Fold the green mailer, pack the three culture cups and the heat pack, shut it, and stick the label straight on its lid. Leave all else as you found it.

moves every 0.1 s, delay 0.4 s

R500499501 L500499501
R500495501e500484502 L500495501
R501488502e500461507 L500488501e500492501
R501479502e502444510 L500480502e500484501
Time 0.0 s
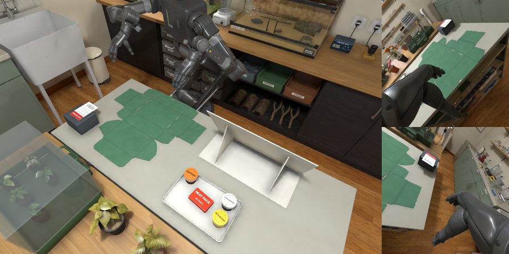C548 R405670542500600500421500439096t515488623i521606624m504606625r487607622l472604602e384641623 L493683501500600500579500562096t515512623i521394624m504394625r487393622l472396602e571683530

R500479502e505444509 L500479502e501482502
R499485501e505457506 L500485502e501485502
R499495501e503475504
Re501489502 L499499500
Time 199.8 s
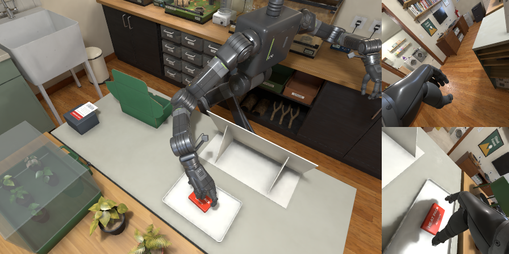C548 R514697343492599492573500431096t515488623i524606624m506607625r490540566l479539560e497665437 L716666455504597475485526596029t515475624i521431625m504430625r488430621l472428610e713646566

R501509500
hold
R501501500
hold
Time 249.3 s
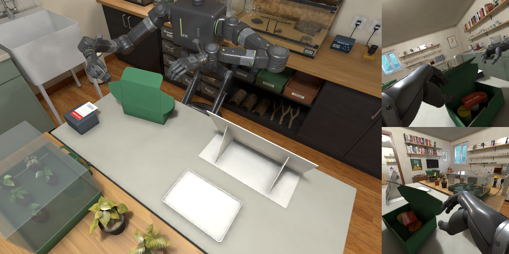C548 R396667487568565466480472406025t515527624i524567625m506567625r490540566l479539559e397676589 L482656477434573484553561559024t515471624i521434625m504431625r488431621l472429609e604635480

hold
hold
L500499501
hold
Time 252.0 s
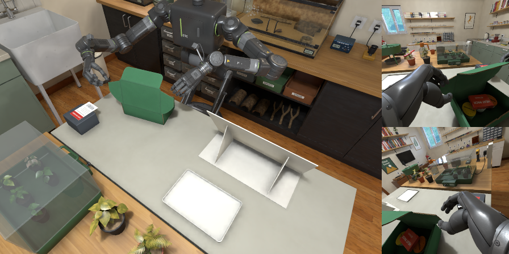C548 R395665478574557465458500409025t515527625i524566625m506567626r490540566l478539560e397671582 L487660454432573509536523590024t515473624i521434626m504434625r488433621l472431609e606649484

L514495487510497506500e504509507
L511496491507498505500e503506505
L507497495505499503500e502504503
L504498498
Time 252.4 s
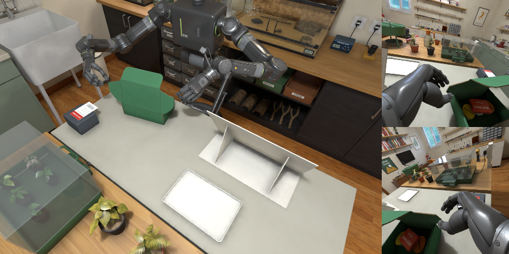C548 R395665478574557465458500409025t515527625i524566625m506567626r490540566l478539560e397671582 L494659447424563519529506596024t515473624i521434626m504434625r488433621l472431609e608655487

L501498500
hold
hold
hold
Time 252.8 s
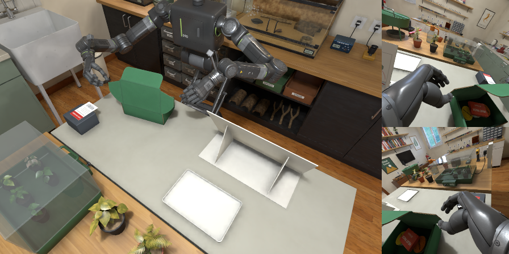C548 R395665478574557465458500409025t515527625i524566625m506567626r490540566l478539560e397671582 L497658444421557522527500596024t515473624i521434626m504434625r488433621l472431609e609656489

hold
hold
L500498502
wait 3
R505498499t500502499i500501500m500499499 L491506503500499501500t500499500i500501499m500501500r500501500l500501500
R509497498t500502500i500499501m500498500 L482513504t500498500i500502499m500502500r500502500l500502500
R513498496t500505499i500499500m500497499r500500499l501500499 L476518505t500496499i500504499m500501499
R513499496t500501500i500499500m500498500r499500500l501500500 L478515503t500498500i500501500m500502500l500502500
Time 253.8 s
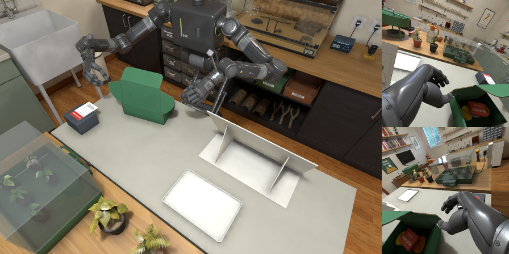C548 R395665478574557465458500409025t515527625i524566625m506567626r490540566l478539560e397671582 L497657444421558522527500596024t515473624i521434626m504434625r488433621l472431609e609656489

R515501496t500502499i500498499 L480513504t500497499m500501500r500502500l500502500
R516503496t500507498i499496499m500497499r500500498l500501498 L481511505t501492498i500502499m500502499r500503500l500503500
R516506495t500502500i500496500m500497500r501500500l500501500 L483509505t500498500i500502500m500503500l500503500
R513507495t500502500i500499500m500498499r500500499l500500499 L486506504t500498500i500501500m500501500r500504500l500504500
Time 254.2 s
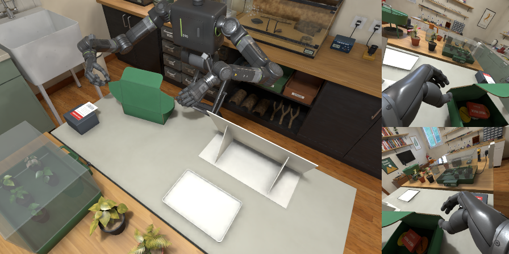C548 R399665476574557465458500409019t515530624i524565625m506564625r490540566l479539559e397672582 L489663445421557522526500596019t515470624i521437625m504435625r488435621l472433609e603662487

R508505497t500497502i500501501m500500501r500500501l500500501 L492503502t499504502i500499501m500500501r500501500l500502500
R504501500t500501501i500497501m500496501 Lt499499501i500503501m500504501r500499500l500505500
Rt500502501l500500501 L500499502t500498501l500505500
Rt500505500i500494500m500495500 Lt500495500i500505500m500505500l500505500
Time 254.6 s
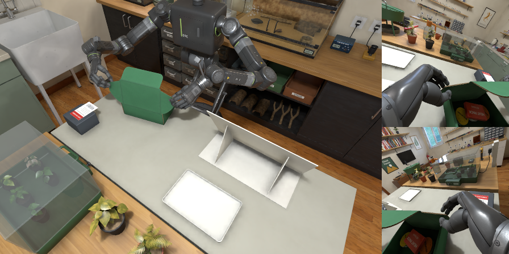C548 R404667474574557465458500409013t515533623i524562625m506562625r490540565l479540559e399674581 L482667447421557522526500596013t516466623i521438625m504438625r488438621l472436609e597667486

Rt500505500i500493500m500494500 Lt500495500i500506500m500506500l500505500
Rt500505500i500493500m500494500 Lt500495500i500506500m500501499l500505500
Rt500505500i500493500m500494500 L500499501t500495500i500506500l500504500
Rt500505498i499497498m500497498 Lt500498499m500501499l500503500
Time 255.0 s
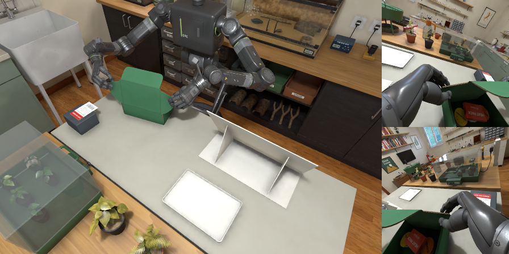C548 R405668474574557465458500409009t515535625i524559626m506558626r490540566l478539560e400675581 L481668447421557522526500596009t515465625i521441626m504441626r488437621l472442609e596668486

Rt501513495i499495497m500494496r500500498l501500498 Lt501493497i500505498m500505499l500503500
Rt502520491i498493496m499491494r500500497 Lt501486494i499509496m500507498r500501500
Rl501500497 Lt502481492i499510495m500507497r500502499
R500499502500502500500t502519492i498492497m499489494r500500497 L500499501500498500500
